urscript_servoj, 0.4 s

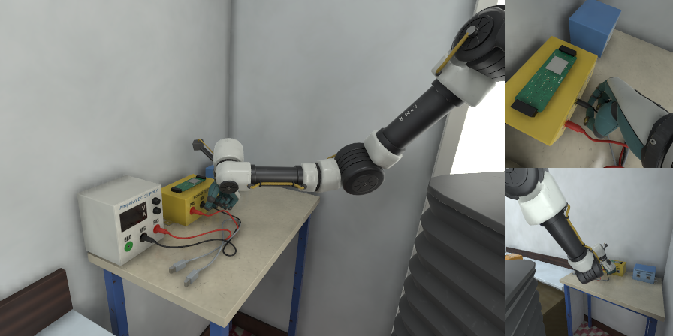R joints 18 28 71 -3 -86 131, 458 -546 27, 46 -5 -89, -59 -76 -27, 0, tips 15 39 105, 18 57 108, 7 44 65, -9 40 59, -21 40 53. Torso joints 378. Camera 545 250 442, -24 -91 -33, -97 24 4
servoj([0.3220, 0.4808, 1.2420, -0.0550, -1.4923, 2.2860])
rq_move(255)
set_thumb([0.015, 0.039, 0.105])
set_index([0.018, 0.057, 0.108])
set_middle([0.007, 0.044, 0.065])
set_ring([-0.009, 0.040, 0.059])
set_little([-0.021, 0.040, 0.053])
set_torso([0.378])

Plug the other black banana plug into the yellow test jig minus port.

servoj([0.3546, 0.4796, 1.2021, -0.0625, -1.4744, 2.2718])
rq_move(254)
set_thumb([0.019, 0.056, 0.095])
set_index([0.022, 0.040, 0.096])
set_middle([0.007, 0.045, 0.062])
set_ring([-0.010, 0.041, 0.057])
set_little([-0.021, 0.041, 0.052])
